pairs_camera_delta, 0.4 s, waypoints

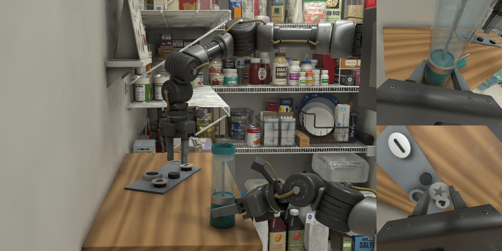R -34 102 1382, 0 99 17, 74 11 -66, 48. L 85 197 1064, -78 29 55, 54 -14 83, 58. Camera 415, 0 -99 -17

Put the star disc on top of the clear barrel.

R: position x=+45 y=-48 z=-140 rotation rx=+0.1 ry=-26.8 rz=-4.8 grip=-10 | L: position x=+0 y=+0 z=-1 rotation rx=+0.0 ry=+0.0 rz=+0.1 grip=-10
